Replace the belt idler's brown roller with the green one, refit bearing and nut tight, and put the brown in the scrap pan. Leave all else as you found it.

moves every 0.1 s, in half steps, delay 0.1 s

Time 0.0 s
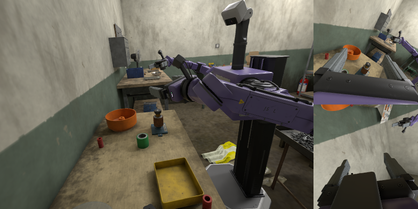C521 R495529520451507413586487451094e597546599 L504532384447507585582477553094e613553332

hold
R500496500 L500496500
R500488500e500488500 L500488500e500488500
R500476500e500476500 L500476500e500476500
R500462500e500462500 L500462500e500460500
R501450501e500454500 L501450501e500454500
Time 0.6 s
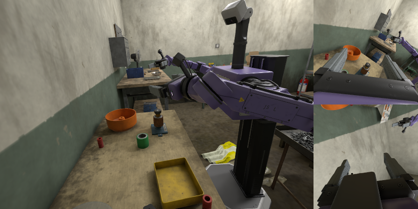C521 R495526520451507413586487451094e597543599 L504530384447507585582477553094e612550332

R500438500e499446499 L500438500e497450500
R500442500e499448499 L500442500e497452500
R500450500e500454500 L500450500e497456500
R500458500e500458500 L500458500e500458500
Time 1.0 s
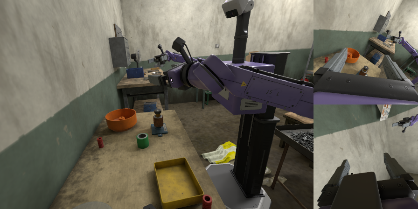C521 R495517520451507413586487451094e597536599 L504521384447507585582477553094e612544332

R500458500e500458500 L500458500e500458500
R500458500e500456500 L500458500e500456500
R500456500e500456500 L500456500e500456500
R500458500e500456500 L500458500e500456500
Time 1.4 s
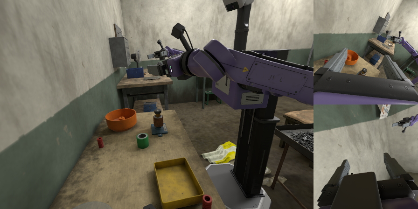C521 R495510520451507413586487451094e597528599 L504513384447507585582477553094e612536332

R500458500e501458501 L500458500e500456500
R500454500e500454500 L500454500e500454500
R500452500e500454500 L500452500e500452500
R501454499e500454500 L500454500e500454500
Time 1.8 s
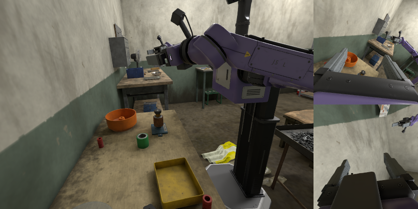C521 R495501520451507413586487451094e597518599 L504504384447507585582477553094e612526332

R501454499e500454500 L500454500e500454500
R500454500e501454501 L500454500e500454500
R500452500e500450500 L500452500e503450500
R501450501e500448500 L501450501e503448500
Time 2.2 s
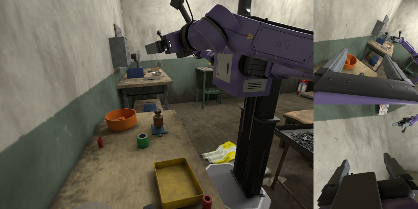C521 R495493520451507413586487451094e597510599 L504496384447507585582477553094e612518332

R501446501e500446500 L501446501e501446501
R501448501e501448501 L503448500e503446500
R500458500e501450501 L501458499e504446501
R500472500e504464501 L500472500e501462501
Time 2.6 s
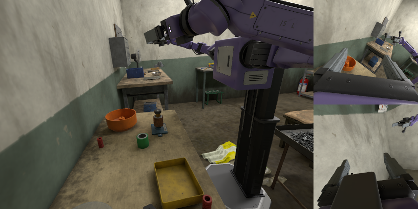C521 R496485520451507413586487451094e597503599 L504488385447507585582477553094e612511332

R500486500 L500486500e503480500
Le500496500
hold
hold
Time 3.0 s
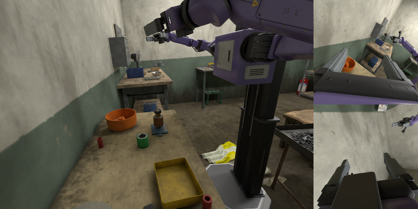C521 R496481520451507413586487451094e597499599 L504485384447507585582477553094e613506332

R499498499
R497494494497500500500 L500498500
R490488485493500499500
R481482473489502497500
R470478462484502496500
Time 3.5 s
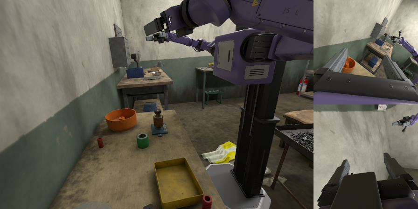C521 R495481519451506413586486451094e597498599 L504485385447507585582477553094e613506332

R460476452479506493500
R447480442476508490500
R436488434474514483500e439452471
R422508426476518476500e430448462
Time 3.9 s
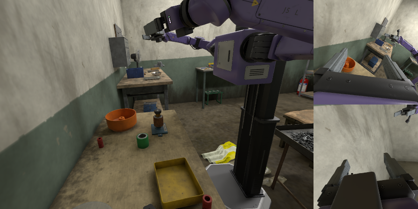C521 R487476510449497414584476451094e587490595 L504485384447507585582477553094e613506332

R413534417480524466500e423446452
R407568409487528459500e413454443
R413606400495532448500e406460433
R429648390508532438500
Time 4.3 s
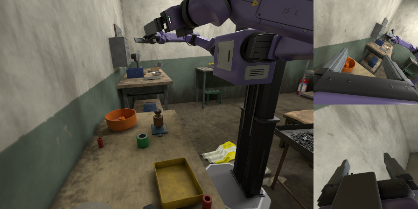C521 R472483495437499422569454444094e573481586 L504485384447507585582477553094e613506332

R451688387524530431500e400474407
R474708390543524430500e402480395
R487704408563518442500e407478378
R498680425580506453500e419478369
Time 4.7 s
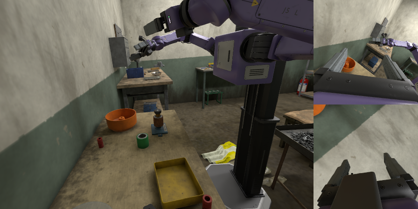C521 R464510479431531435541442430094e560478573 L504485385447507585582477553094e613506332

R511652441586494461500
R531630446585484463500
R551616446578476461500
R569606444569472459500
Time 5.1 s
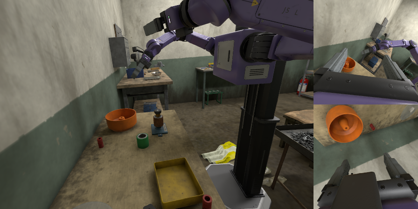C521 R465538467444573460530473408094e547475550 L504485384447507585582477553094e613506332

R582594443559470454500
R589580444548470454500
R593566446538472456500e489526397
R590552449529474459500e497524410
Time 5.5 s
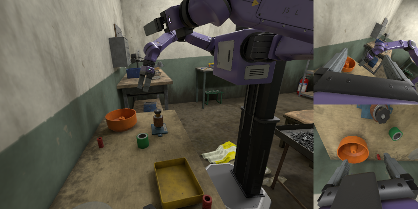C521 R480557455475596488545500411094e541479524 L504485384447507585582477553094e613506332

R582538454521476465500e501522425
R568526463514482472500
R549518473510486479500
R530508484
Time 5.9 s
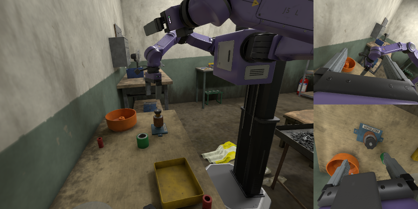C521 R492564448494600498556501417094e542482515 L504485384447507585582477553094e613506332

R514504494503496494500
hold
hold
hold
